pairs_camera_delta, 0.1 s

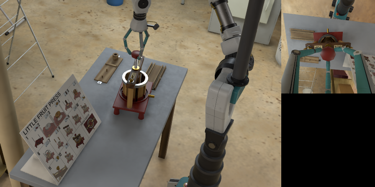R -18 -195 1825, -7 75 66, -68 45 -58, 51, tips 0 -32 199, 28 15 199, -27 16 200. Base. Camera 1378, 7 -75 -66

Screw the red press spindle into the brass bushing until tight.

position x=+0 y=+0 z=+0 rotation rx=-1.8 ry=+18.8 rz=+16.4 grip=+1 thumb thumb_x=+0 thumb_y=-1 thumb_z=+0 index index_x=+1 index_y=+1 index_z=+0 middle middle_x=-1 middle_y=+0 middle_z=+0 | base forward=+0 left=+0 turn_left=+0.0
